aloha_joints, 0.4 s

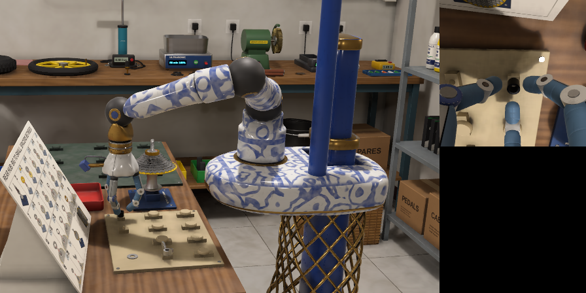R joints -71 66 -73 104 70 69 93, 485 180 38, -1 1 -100, -48 -87 0, 28, tips 0 -22 146, 19 11 147, -19 11 147. Torso joints 517. Base. Camera 624 1814 689, -23 -93 -28, -97 22 4
[-1.231, 1.152, -1.269, 1.822, 1.217, 1.207, 1.617, 0.19, 0.000, -0.022, 0.146, 0.019, 0.011, 0.147, -0.019, 0.011, 0.147, 0.517, 0.000, 0.000, 0.000]

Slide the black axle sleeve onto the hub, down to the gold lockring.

[-1.223, 1.165, -1.247, 1.825, 1.236, 1.186, 1.609, 0.20, 0.000, -0.022, 0.147, 0.019, 0.011, 0.147, -0.019, 0.011, 0.147, 0.517, 0.000, 0.000, 0.000]
